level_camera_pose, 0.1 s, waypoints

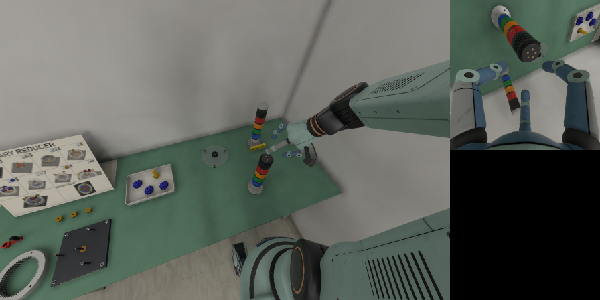R 185 431 327, -41 89 22, -79 -46 41, 67, tips 0 -42 146, 36 21 147, -36 21 147. Base. Camera 748, 0 81 59, 100 0 0
R546608332459589522421454541067t500500500i500500500m500500500 B500500500

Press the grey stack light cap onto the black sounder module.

R557618344456586525424449541067t500499500i500501499
